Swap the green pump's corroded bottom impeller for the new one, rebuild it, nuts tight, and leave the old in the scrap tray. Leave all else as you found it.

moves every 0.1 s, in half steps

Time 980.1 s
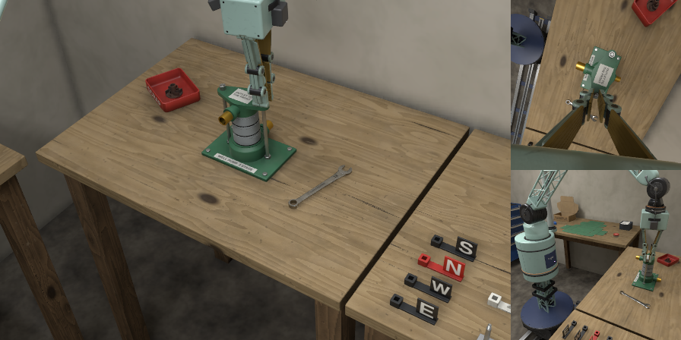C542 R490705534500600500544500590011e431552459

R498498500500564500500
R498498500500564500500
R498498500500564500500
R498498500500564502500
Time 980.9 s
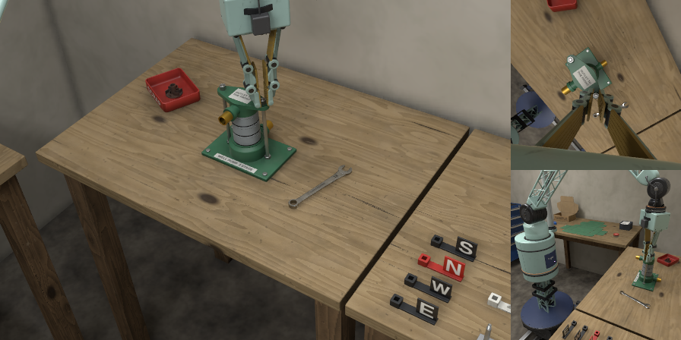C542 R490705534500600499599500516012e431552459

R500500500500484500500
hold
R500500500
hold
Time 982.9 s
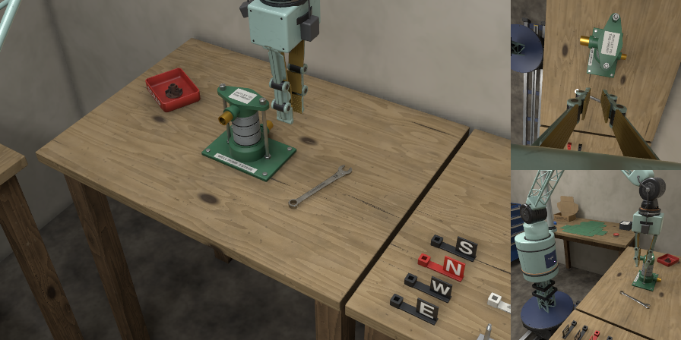C542 R505705520500600500549500587031e438551451

R537544465500432500500
R536548467500432500500
R533552473500430498500
R527558474500430498500
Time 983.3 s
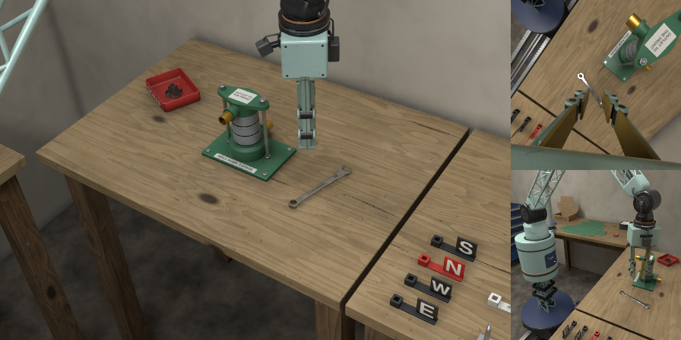C542 R512715513499600500506500600034e446556451

R521560479500432498500
R518562481500434498508
R512564488500434498500
R507560493500438498500
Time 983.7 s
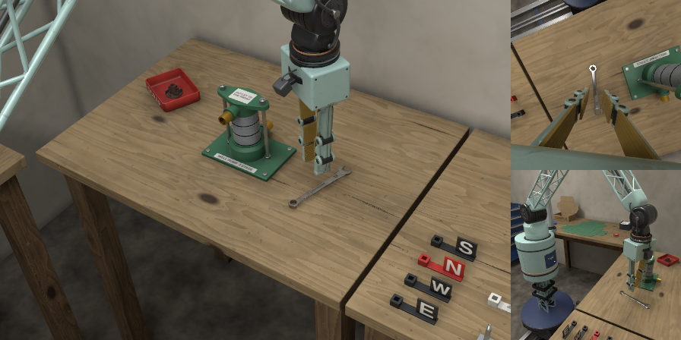C542 R516728510499600500456500590035e452562453

R503546495500452498500
R502528498500470498500
R500512500
hold
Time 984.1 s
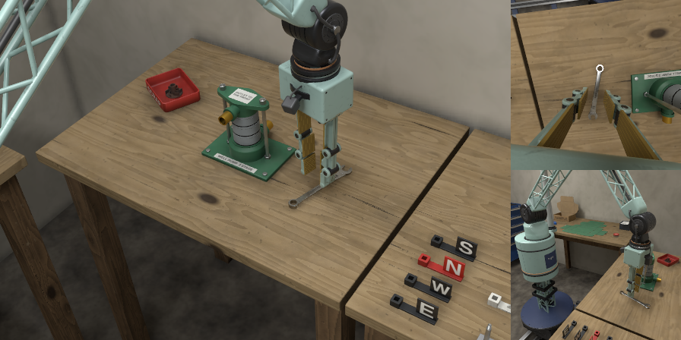C542 R516736509500600499435500576042e455566455

R500498500502500500500
hold
R500500500500500500500
hold
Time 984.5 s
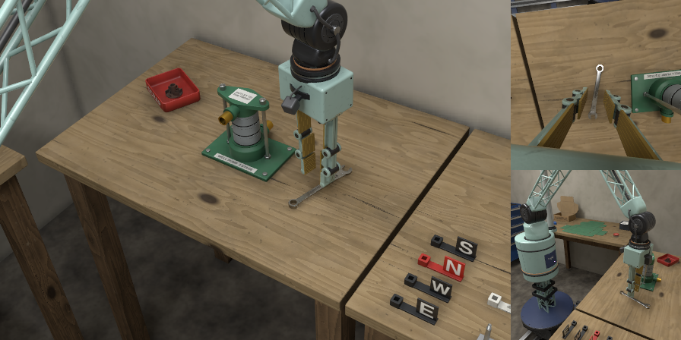C542 R516735509500600500435500576042e455566454

hold
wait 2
R500512500500500500489
R500524500500500500481
R500536502
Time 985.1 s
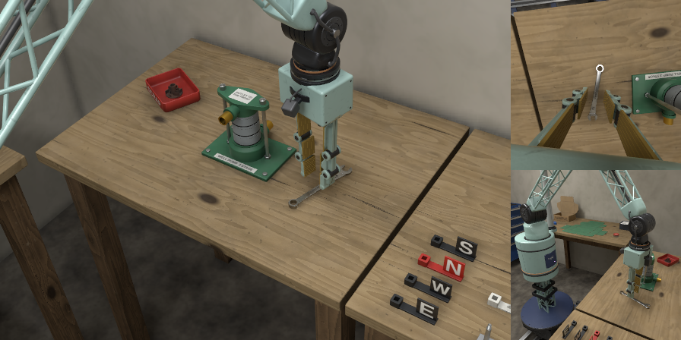C542 R516738509500600500435500576039e456567455

R500538502
R500534500
R500526500
R500512500
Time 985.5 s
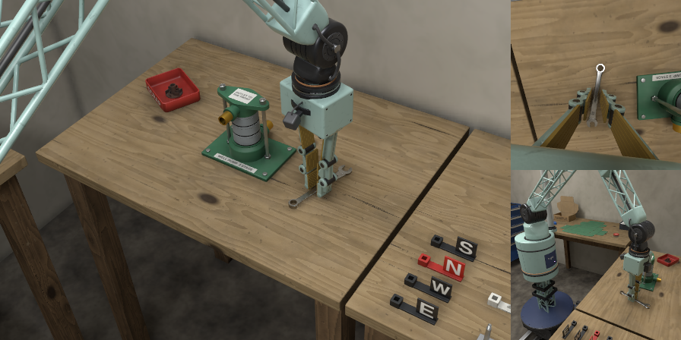C542 R516745509500600500435500576023e458572458

hold
hold
R500504500500500500490
R500504500500500500490
R500504500500500500490
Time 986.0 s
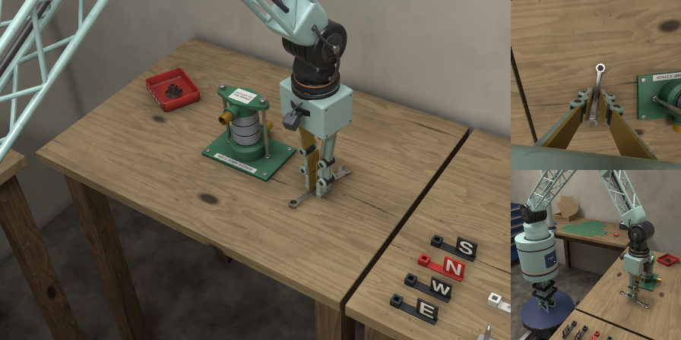C542 R516745509500600500435500576013e458572458

R500504500500500500486
hold
hold
hold
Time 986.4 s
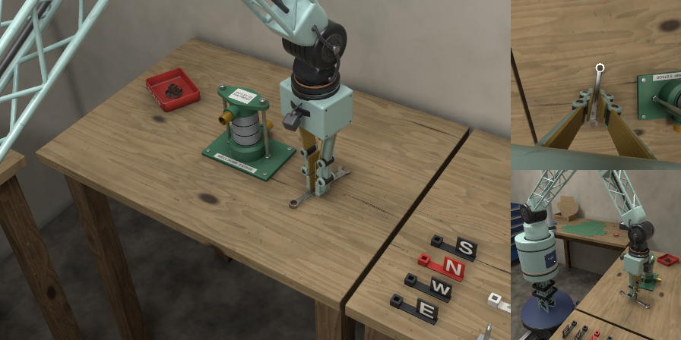C542 R516745509500600500435500576012e458572458

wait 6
R500490500
R498474500500498500500
R496448501500488500500
R494426501500478500500
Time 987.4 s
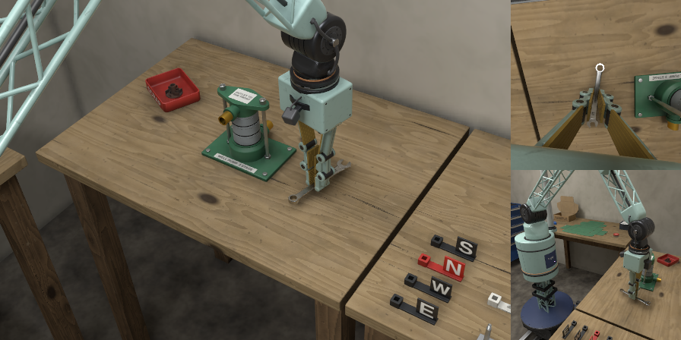C542 R516740509500600500432500574012e456568456

R484410504498472500500
R475402508498468500500
R463402511498466500500
R455406512498466502500
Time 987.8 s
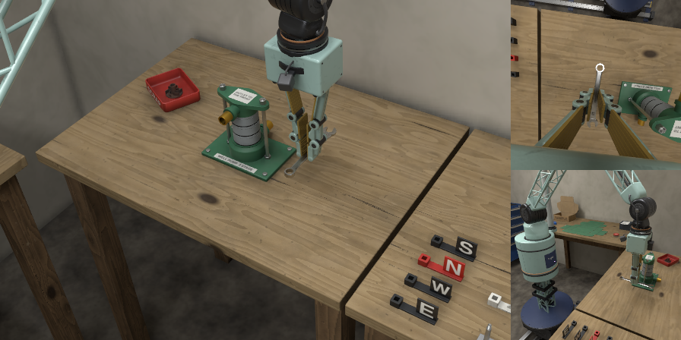C542 R511719511501600500417501556012e446556451

R444414516498466502500
R434422519498466502500
R424430523498466502500
R417442526498466502500
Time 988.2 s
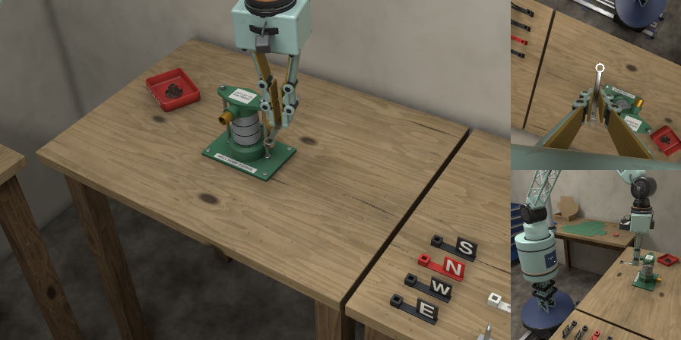C542 R499704514502600500407501536012e432545447

R411458529499466504500
R407472527499468504500
R414496524501470504500
R428518522500474502500
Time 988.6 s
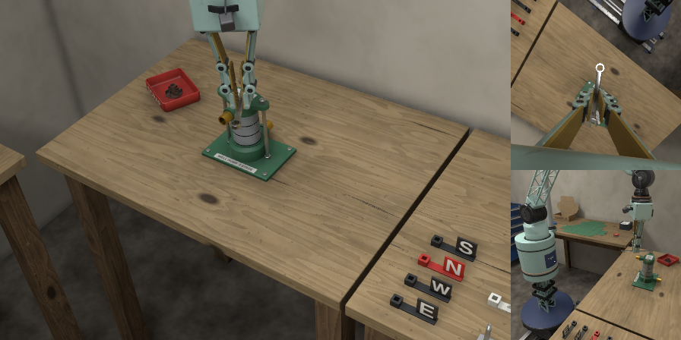C542 R478696521502600500400502509012e420539447

R458536514501480504500
R481542507501488504500
R496536501
R498526500
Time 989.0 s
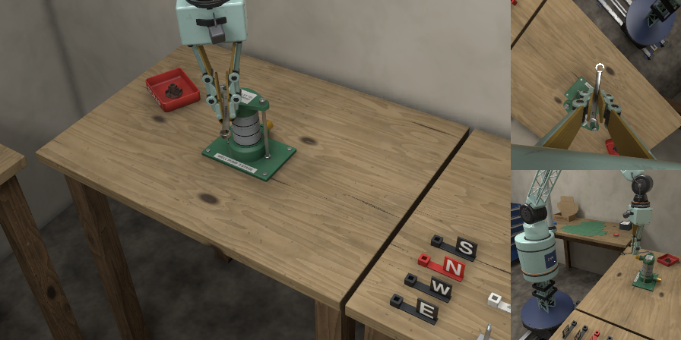C542 R472704523500600500400500499012e420541451

R500512500500500500500
R500504500
hold
hold
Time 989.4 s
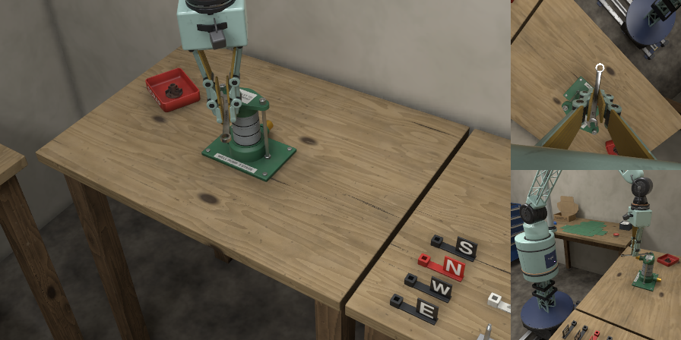C542 R472705523500600500400500499012e420542452

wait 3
R500498502
R499498504
R497500508500498500500
R495500509
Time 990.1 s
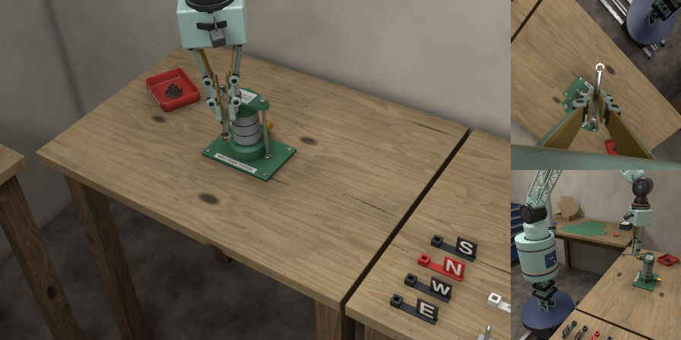C542 R472705524500600500400500498012e420542453

R495500509
R495498507502500500500
R499500506
R501500504
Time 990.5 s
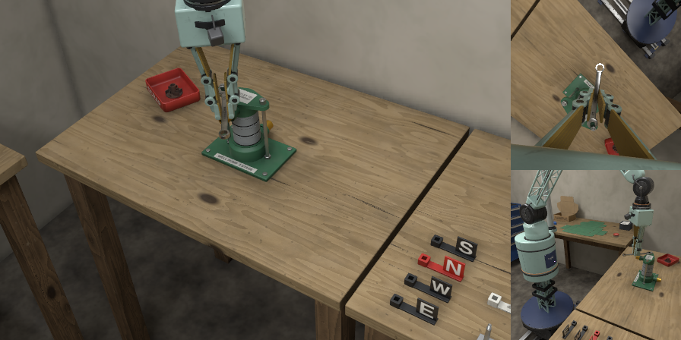C542 R471705526500600500400500498012e420542453

R501500506
R497500506
R497500506
R499500506
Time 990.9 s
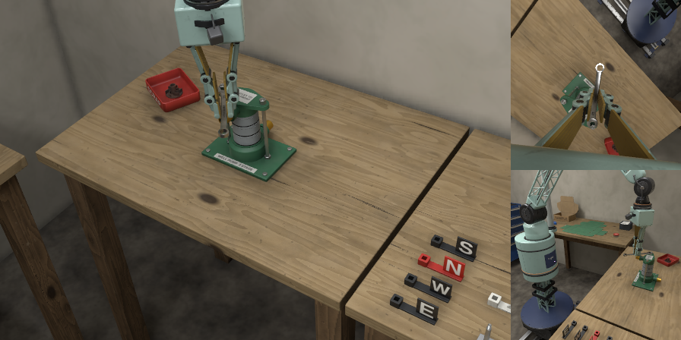C542 R471705527500600500400500498012e419543454

R499498508
R497500510
R497500510
R499500510
hold
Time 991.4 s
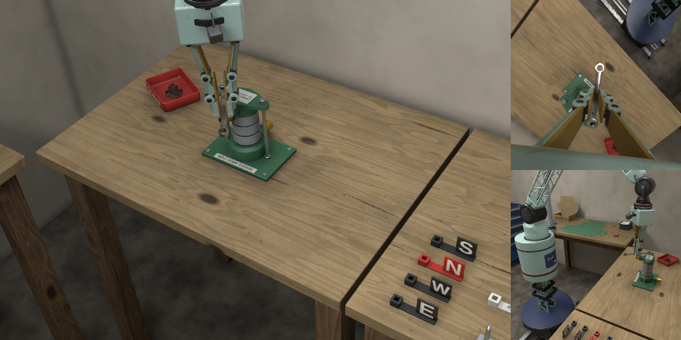C542 R471705527500600499400500498012e419543455

hold
R502500512502496500500
R504500512502494500500
R497500510502502500500
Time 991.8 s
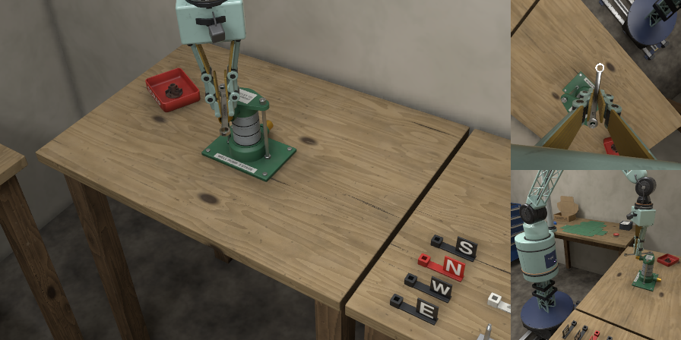C542 R471705528500600499400500496012e420543455

R491500507502512500500
R496500501502506500500
R502500502502496502500
hold
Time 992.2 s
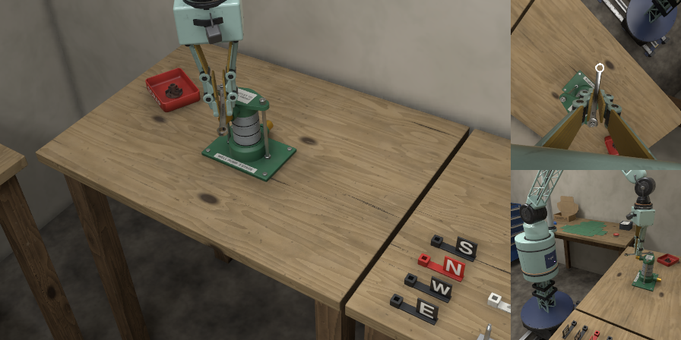C542 R470705529500600501400500498012e419543455

hold
hold
R496500501500506500500
R492500499500514500500
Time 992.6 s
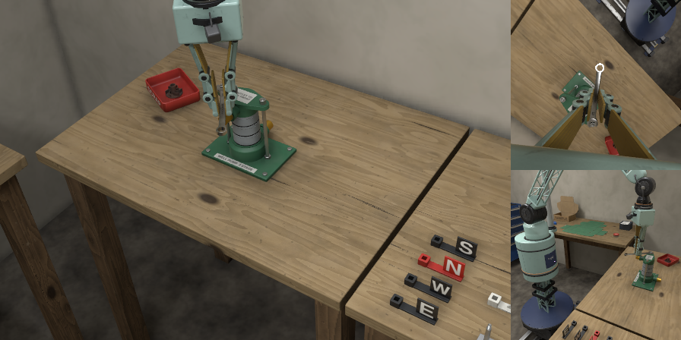C542 R470705529500600501400500501012e419543455

R486500500500522500500
R478498501500532502500
R476498503500536502500
R474500504501536504500
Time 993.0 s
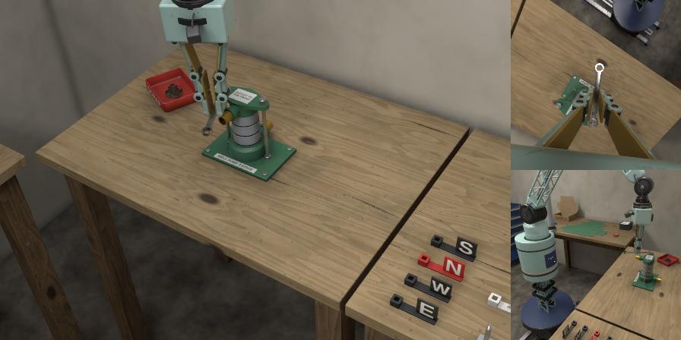C542 R465705529502600500403502522012e416542455

R477500505501536504500
R477500507501536504500
R477500509501536506500
R477500509501536506500
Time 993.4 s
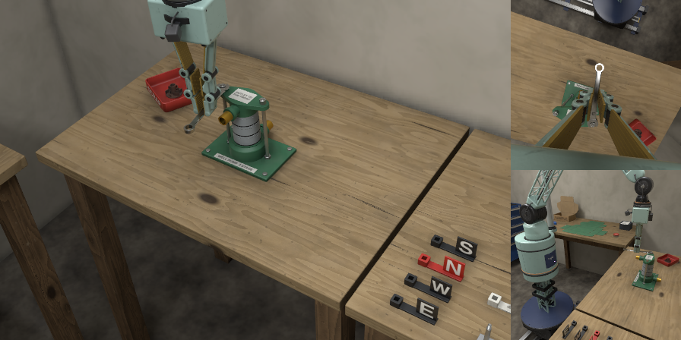C542 R460705531501600500411501546012e414541456

R477500511503536504500
R478500513503538504500
R480500515503536504500
R480500515503536504500
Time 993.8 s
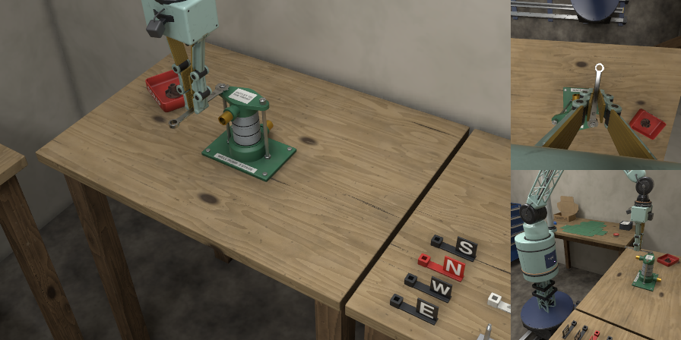C542 R456705533501600499425501566012e411542458

R480500517503538504500
R482500519503538504500
R484500518503536504500
R485500520503536504500
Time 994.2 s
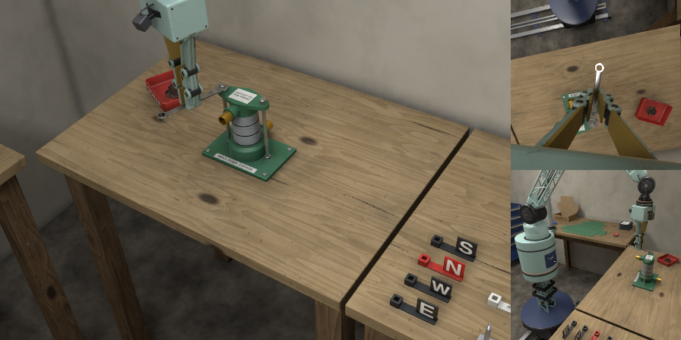C542 R453705537501600499442501581012e410542460

R485500522502538502500
R485500524502538502500
R487500524505538503500
R489500526505538503500
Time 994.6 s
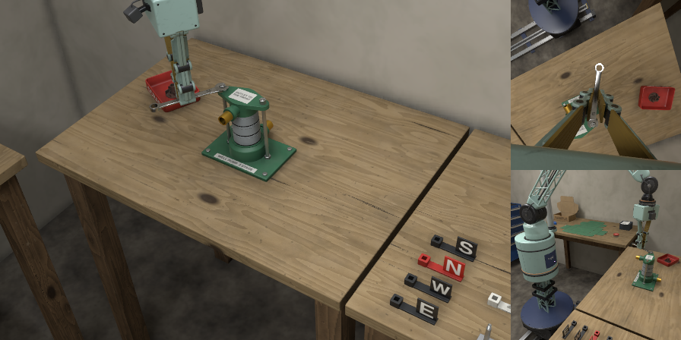C542 R450705542500600499466501594012e408544463

R491500525504538501500
R492500527504540501500
R494500527504540501500
R496500527504538501500
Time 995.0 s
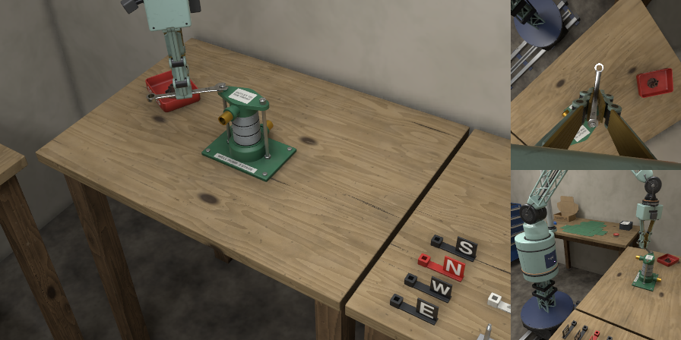C542 R449705546500600498488502599012e408546466

R498500529504538501500
R500500528504540501500
R500500530504540501500
R502500530506540501500
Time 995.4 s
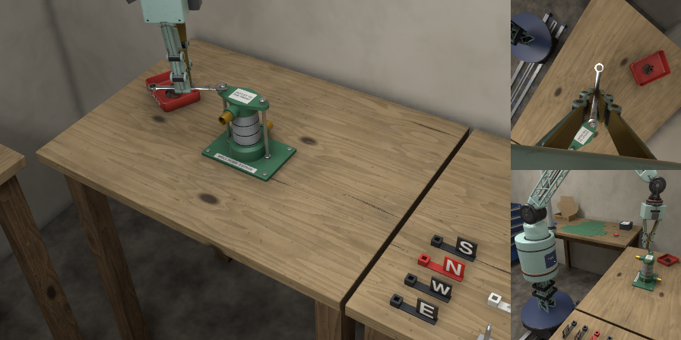C542 R448705552500600497516503599012e408549469

R504500530506540499500
R506500529506540499500
R508500529506542499500
R510500529506542499500
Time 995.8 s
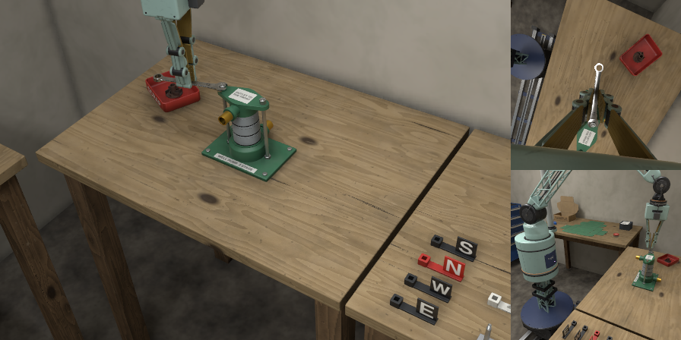C542 R450705557499600498539502592012e409551472

R512500529506542499500
R514500528504542499500
R516500528506542497500
R518500526506542497500
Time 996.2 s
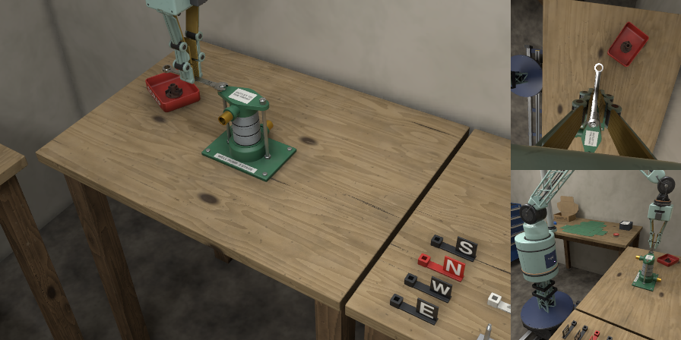C542 R452705561499600498561503579012e411554475

R520500526506542497500
R519500524504540497500
R515500518506530497500
hold
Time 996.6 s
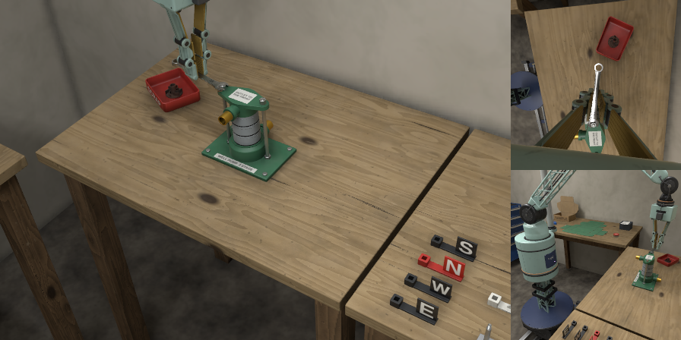C542 R454705564498600498574502567012e412557476

hold
R507500507502510498500
R510500511502516498500
R514500514502522498500
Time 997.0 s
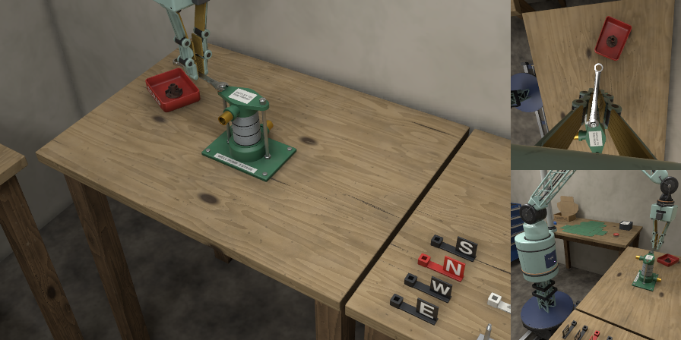C542 R455705564498600498576502565012e412557476

R516500514504524497500
R516500514504526497500
R516500514504526497500
R516500514504526497500
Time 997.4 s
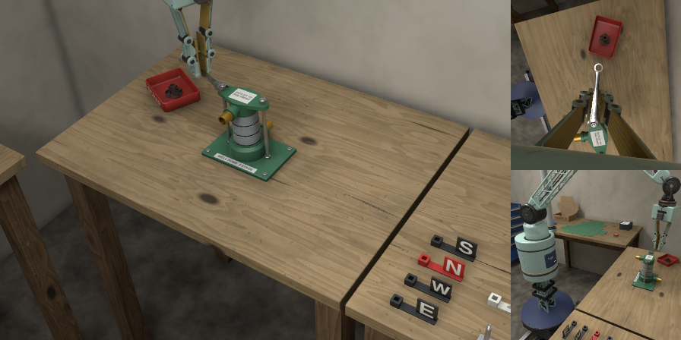C542 R456705566498600498583503555013e414558477

R518500514504526497500
R518500514503526495500
R518500514503526495500
R520500511503526495500
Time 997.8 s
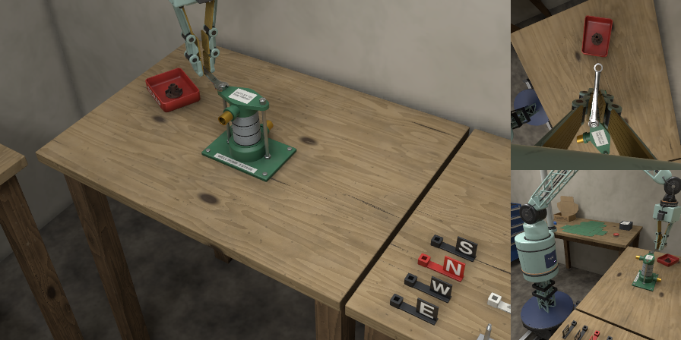C542 R458705567498600499589503545013e415560478

R520500511503526495500
R520500511503526495500
R520500511503526495500
R522500511501526496500
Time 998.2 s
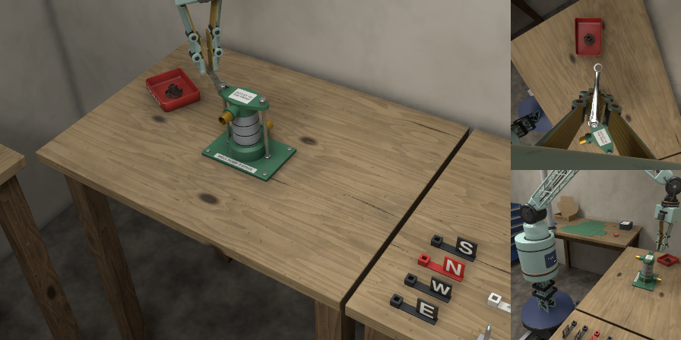C542 R460705568498600499594502535013e416561479

R521500509502526498500
R521500509503526495500
R521500507503524495500
R519500507503520495500
